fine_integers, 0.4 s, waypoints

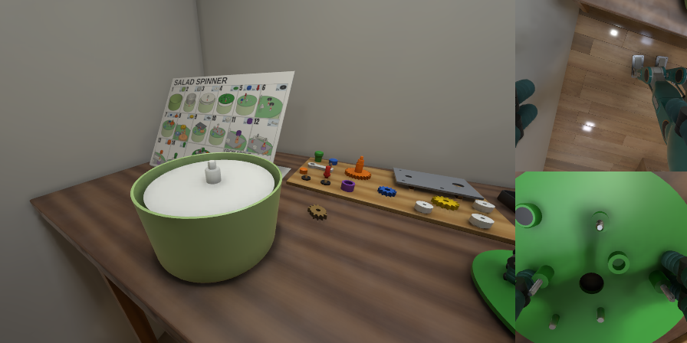R 355 -280 29, 0 1 -100, 83 56 0, 109, tips 0 -64 147, 12 59 148, -12 64 147. L 233 419 302, 1 0 -100, -1 -100 0, 112, tips 0 65 146, 12 -64 147, -12 -64 147. Base. Head 14 24. Camera 198 22 215, 89 22 -41, 24 -97 0
35476,-27981,2900,-14749,-27680,-83,10851,0,-6418,14676,1151,5888,14818,-1152,6398,14729,23304,41929,30212,-31375,125,-229,11240,0,6548,14580,1151,-6392,14695,-1152,-6411,14678,0,0,0,2444,4208

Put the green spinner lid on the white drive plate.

35475,-27975,2969,-14751,-27678,-88,8874,0,-4818,14776,1151,4888,14818,-1152,4515,14863,23320,41921,30192,-31375,127,-219,11241,0,6639,14597,1151,-6432,14710,-1152,-6451,14692,-1,0,0,2441,4206
